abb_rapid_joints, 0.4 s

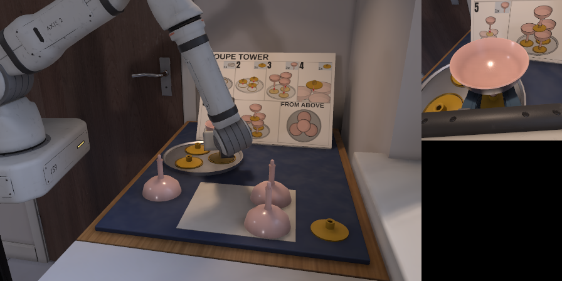R joints 4 54 103 69 72 23, 551 165 66, -14 90 -41, 99 15 0, 30. Torso joints 553. Camera 582 -761 422, -6 93 -35, 100 6 -2
MoveAbsJ [4.0,54.4,103.3,69.0,72.3,22.6], vmax, fine, tool0;
g_MoveTo 29.7;
Set_torso [553.2];

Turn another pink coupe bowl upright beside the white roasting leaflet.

MoveAbsJ [7.8,49.1,102.0,56.7,63.4,31.2], vmax, fine, tool0;
g_MoveTo 39.7;
